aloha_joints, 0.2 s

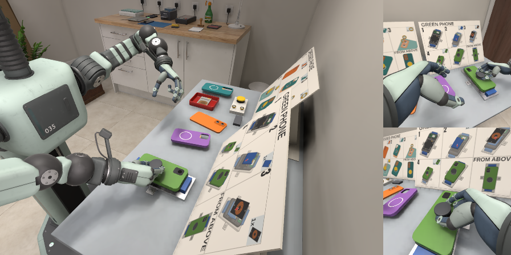R joints 121 43 54 130 15 29 6, 474 -9 50, 6 80 -60, 100 -9 -1, 15, tips 14 22 103, 15 60 105, 5 38 52, -9 36 47. L joints 148 84 64 132 50 -16 -10, 413 189 164, -2 -74 -67, -100 3 -1, 64, tips 12 -1 104, 20 -77 105, 6 -77 105, -9 -34 55. Torso joints 594. Base. Camera 692 -327 497, -26 74 -62, 94 35 3
[2.581, 1.469, 1.118, 2.298, 0.867, -0.287, -0.174, 0.79, 0.012, -0.001, 0.104, 0.020, -0.077, 0.105, 0.006, -0.077, 0.105, -0.009, -0.034, 0.055, 2.107, 0.749, 0.942, 2.266, 0.265, 0.504, 0.101, 0.18, 0.014, 0.022, 0.103, 0.015, 0.060, 0.105, 0.005, 0.038, 0.052, -0.009, 0.036, 0.047, 0.594, 0.000, 0.000, 0.000]

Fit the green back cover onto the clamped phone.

[2.582, 1.470, 1.120, 2.300, 0.868, -0.287, -0.173, 0.79, 0.012, -0.001, 0.104, 0.020, -0.078, 0.105, 0.006, -0.078, 0.105, -0.009, -0.034, 0.054, 2.172, 0.797, 0.943, 2.285, 0.305, 0.447, 0.126, 0.38, 0.013, 0.007, 0.104, 0.013, 0.073, 0.105, 0.005, 0.036, 0.058, -0.009, 0.035, 0.051, 0.595, 0.000, 0.000, 0.000]
